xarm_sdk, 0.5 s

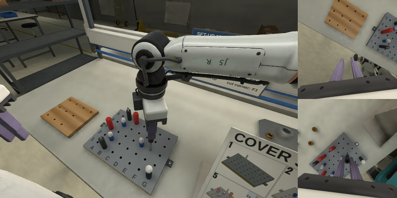R 370 112 143, 0 0 -100, -86 -51 0, 19. L 200 470 163, 0 0 -100, 47 -88 0, 27. Base. Camera 148 31 500, 69 27 -67, 37 -93 0
right.set_servo_cartesian([370.3, 111.6, 143.2, 179.8, -0.1, -59.0])
right.set_gripper_position(123)
left.set_servo_cartesian([200.0, 470.4, 163.1, 179.8, 0.0, 28.3])
left.set_gripper_position(176)
base.move(0.0, 0.0, 0.0)

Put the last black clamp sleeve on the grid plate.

right.set_servo_cartesian([370.6, 111.5, 90.4, 179.8, -0.1, -59.0])
right.set_gripper_position(3)
base.move(-0.2, 0.0, 0.0)
